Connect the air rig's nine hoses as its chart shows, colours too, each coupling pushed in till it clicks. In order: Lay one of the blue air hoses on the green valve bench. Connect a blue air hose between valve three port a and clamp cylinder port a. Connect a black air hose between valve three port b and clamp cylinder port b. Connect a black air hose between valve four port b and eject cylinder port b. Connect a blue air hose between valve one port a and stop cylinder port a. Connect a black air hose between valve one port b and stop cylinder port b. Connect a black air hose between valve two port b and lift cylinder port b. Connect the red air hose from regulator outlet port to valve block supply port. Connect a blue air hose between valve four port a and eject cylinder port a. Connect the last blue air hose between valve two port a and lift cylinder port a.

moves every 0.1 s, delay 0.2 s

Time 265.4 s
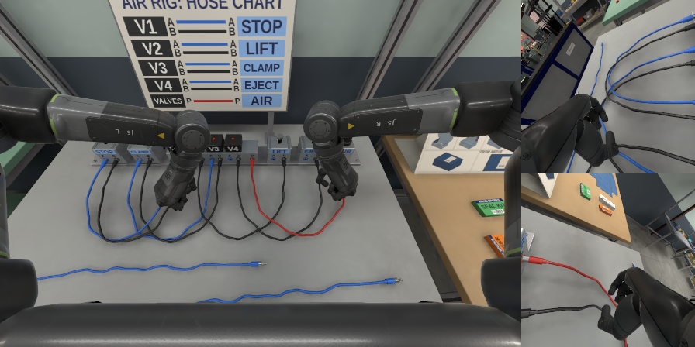C555 R545621319485599500580512441010t517529607i517565608m506543574r490540566l479539559e595542306 L440622314508600506573490568010t518470607i518435608m506456574r490460566l479461559e392542302 E500554

R471501475500515498500 L449501472498483501500
R471501475499515498500 L448501472499483502500
R471501476499515499500 L448501472499483502500
R470502476499515499500 L449501473499482502500
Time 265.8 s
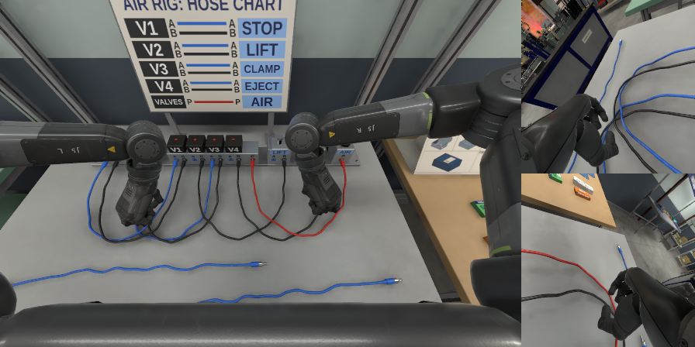C555 R533622310489599502567509426010t517529607i517565608m506543574r490540566l479539559e588544310 L420623304505600506555492583010t518470607i518435608m506456574r490460566l479461559e375544284 E500554

R471502476499515498500 L450502473498483501500
R471502476499515498500 L449502473498483501500
R472502476499514498500 L449501473499483501500
R472502476499514499500 L449501473499482502500
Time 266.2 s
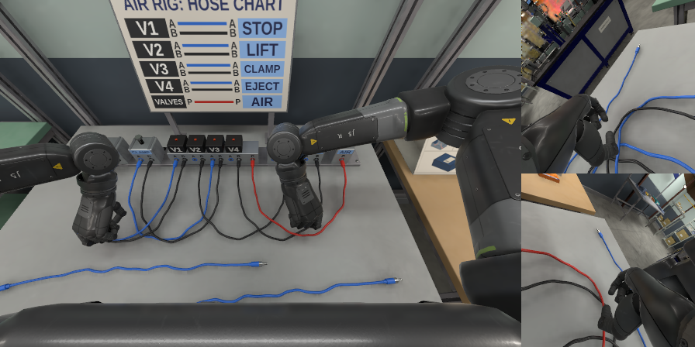C555 R522623301492600503551507414010t517529607i517565608m506543574r490540566l479539559e581547314 L400624294503600504535495594010t518470607i518435608m506456574r490460566l479461559e364548261 E500554

R471502476499515499500 L450501473499483502500
R471502477499515499500 L450502474498483501500
R471502477498515498500e476505505 L449502474498483501500
R471502477498515499500 L449502474498483501500
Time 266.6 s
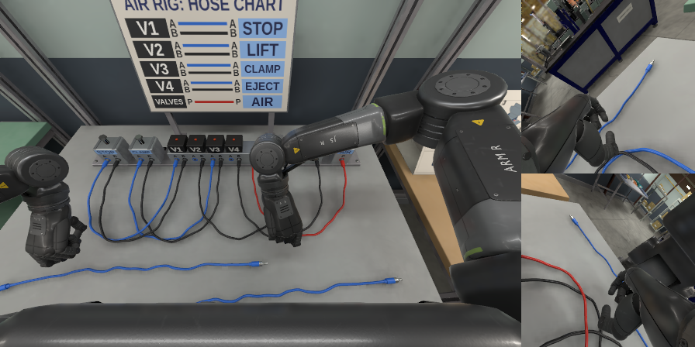C555 R510624292495600503534505406010t517529607i517565608m506543574r490540566l479539559e573550316 L380625284501600504512496599010t518470607i518435608m506456574r490460566l479461559e361552240 E500554

R471502478499515499500 L450501474499483501500
R472503478499514499500 L451501475499484501500e502498476
R473502479498513499500 L453501476498484501500e501495485
R475502481498513499500 L456501478498485501500
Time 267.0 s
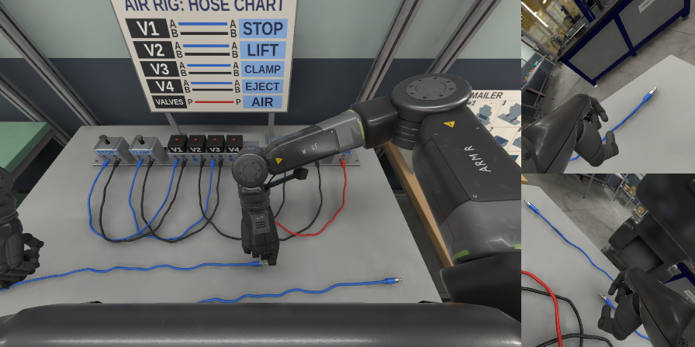C555 R499626284499600502514502401010t517529607i517565608m506543574r490540566l479539559e564552318 L360626274501600502489498599010t518470607i518435608m506456574r490460566l479461559e362554227 E500554

R478502483498512499500 L461501480499487501500
R487500489499507500500 L476500488500492501500
L491499495
hold
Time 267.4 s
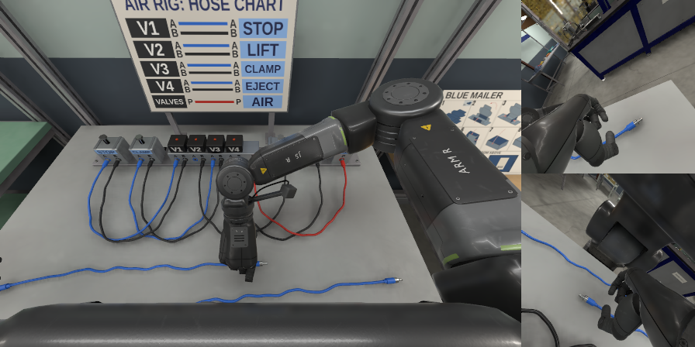C555 R490626277501600500500500400010t517529607i517565608m506543574r490540566l479539559e558554318 L345627266500600501472500596010t518470607i518435608m506456574r490460566l479461559e362552224 E500554

R502500501
hold
hold
hold
